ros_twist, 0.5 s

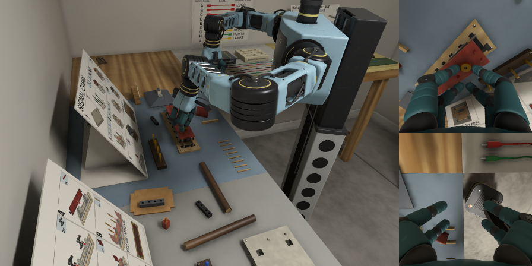R 364 -177 100, 0 0 -100, -89 -46 0, 57, tips 19 -37 119, 19 36 119, -19 36 119, -19 -36 119. L 430 191 73, 21 -7 -97, 30 95 0, 19, tips 19 18 131, 19 -18 131, -19 -10 131, -19 8 131. Base. Camera 282 959 588, 8 -81 -58, -99 -13 4

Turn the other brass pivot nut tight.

right_twist: {linear: {x: 0.000, y: 0.000, z: 0.000}, angular: {x: 0.00, y: 0.00, z: 0.00}}
right_gripper: {position: 0.057}
right_thumb: {thumb_x: 0.000, thumb_y: 0.000, thumb_z: 0.000}
right_index: {index_x: 0.000, index_y: 0.000, index_z: 0.000}
right_middle: {middle_x: 0.000, middle_y: 0.000, middle_z: 0.000}
right_ring: {ring_x: 0.000, ring_y: 0.000, ring_z: 0.000}
left_twist: {linear: {x: 0.000, y: 0.012, z: -0.005}, angular: {x: 0.00, y: -0.01, z: 0.70}}
left_gripper: {position: 0.022}
left_thumb: {thumb_x: 0.000, thumb_y: -0.003, thumb_z: 0.000}
left_index: {index_x: 0.000, index_y: 0.002, index_z: 0.000}
left_middle: {middle_x: 0.000, middle_y: -0.007, middle_z: 0.000}
left_ring: {ring_x: 0.000, ring_y: 0.009, ring_z: 0.000}
cmd_vel: {linear: {x: 0.000, y: 0.000}, angular: {z: 0.000}}
